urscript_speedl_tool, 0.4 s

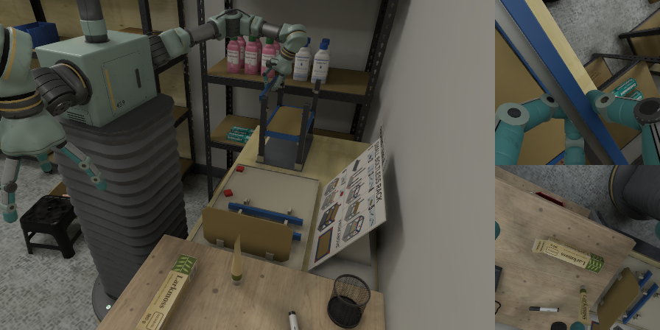R -344 363 446, 0 100 0, 39 0 92, 142, tips 0 -82 147, 71 41 147, -71 41 147. L 114 489 1315, -36 93 10, -88 -38 30, 7, tips 0 16 145, 5 -7 142, -6 -7 142. Base. Camera 781, 2 57 82, 100 -3 0

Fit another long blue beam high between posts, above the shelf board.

speedl(in_tool([0.000, 0.000, 0.000, 0.00, 0.00, 0.00]), a=5) # right
rq_move(0) # right
set_thumb([0.000, 0.000, 0.000]) # right
set_index([0.000, 0.000, 0.000]) # right
set_middle([0.000, 0.000, 0.000]) # right
speedl(in_tool([0.009, -0.022, -0.004, 0.00, 0.03, -0.11]), a=5) # left
rq_move(255) # left
set_thumb([0.000, 0.000, 0.000]) # left
set_index([0.000, 0.000, 0.000]) # left
set_middle([0.000, 0.000, 0.000]) # left
set_base([0.000, 0.000, 0.000])
